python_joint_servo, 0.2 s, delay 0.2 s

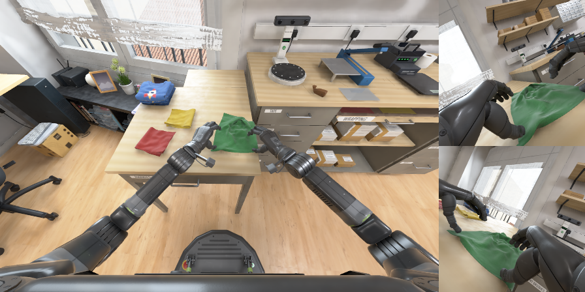R joints 17 43 -33 106 28 -16 27, 525 -149 816, 49 44 -75, 74 25 63, 57, tips 15 11 124, 21 82 125, 4 83 125, -13 83 122, -27 86 109. L joints 23 21 -40 102 -1 -29 43, 545 14 821, 51 -43 -75, -75 20 -63, 69, tips 15 -5 125, 21 -89 125, 4 -89 125, -13 -89 122, -28 -91 108. Torso joints 257. Base. Head 0 49. Camera 103 -1 1339, 61 0 -80, 0 -100 0
right.servo_j([0.301, 0.742, -0.575, 1.853, 0.482, -0.271, 0.477])
right.gripper.move(0.057)
right.move_thumb(0.015, 0.011, 0.124)
right.move_index(0.021, 0.082, 0.125)
right.move_middle(0.004, 0.083, 0.125)
right.move_ring(-0.013, 0.083, 0.122)
right.move_little(-0.027, 0.086, 0.109)
left.servo_j([0.407, 0.365, -0.695, 1.785, -0.013, -0.507, 0.742])
left.gripper.move(0.069)
left.move_thumb(0.015, -0.005, 0.125)
left.move_index(0.021, -0.089, 0.125)
left.move_middle(0.004, -0.089, 0.125)
left.move_ring(-0.013, -0.089, 0.122)
left.move_little(-0.028, -0.091, 0.108)
torso.move(0.257)
base.move(0.000, 0.000, 0.000)
head.move(0.001, 0.850)

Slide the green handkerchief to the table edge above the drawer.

right.servo_j([0.262, 0.761, -0.554, 1.881, 0.475, -0.264, 0.482])
right.gripper.move(0.063)
right.move_thumb(0.014, 0.006, 0.124)
right.move_index(0.021, 0.083, 0.125)
left.servo_j([0.378, 0.354, -0.691, 1.810, -0.038, -0.519, 0.740])
left.gripper.move(0.074)
left.move_thumb(0.015, 0.000, 0.124)
left.move_middle(0.004, -0.090, 0.125)
left.move_ring(-0.013, -0.090, 0.122)
left.move_little(-0.027, -0.092, 0.109)
